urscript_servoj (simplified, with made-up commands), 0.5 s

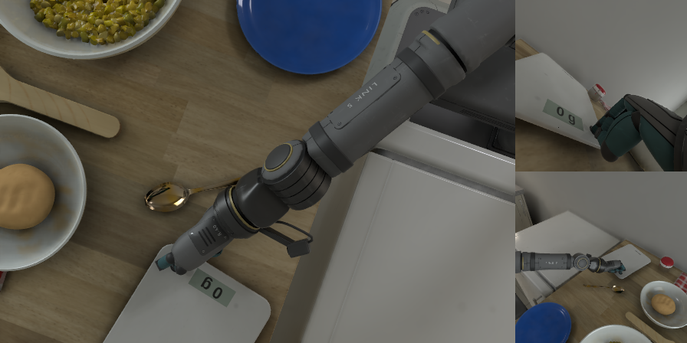R joints -52 40 8 64 -39 12 36, 440 572 26, 29 38 -88, 54 69 48, 0, tips 18 37 67, 14 41 105, 5 37 62. Torso joints 385. Camera 357 482 832, 3 -7 -100, -94 -35 -1
servoj([-0.8998, 0.7033, 0.1428, 1.1257, -0.6740, 0.2037, 0.6254])
rq_move(255)
set_thumb([0.018, 0.037, 0.067])
set_index([0.014, 0.041, 0.105])
set_middle([0.005, 0.037, 0.062])
set_torso([0.385])

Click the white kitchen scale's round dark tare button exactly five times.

servoj([-0.8688, 0.7048, 0.2028, 1.0817, -0.6548, 0.2615, 0.5692])
